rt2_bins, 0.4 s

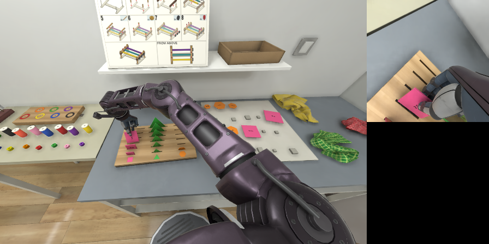R 576 18 70, -45 9 -89, 82 -35 -45, 1, tips 13 34 104, 20 46 105, 5 47 105, -8 35 51, -18 34 46. Base. Head -28 47. Camera 122 -38 555, 60 -32 -73, -47 -88 0

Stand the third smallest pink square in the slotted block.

0 127 130 126 123 115 128 255 128 128 128 128 128 128 128 128 128 128 128 128 128 128 128 128 128 128 128 128
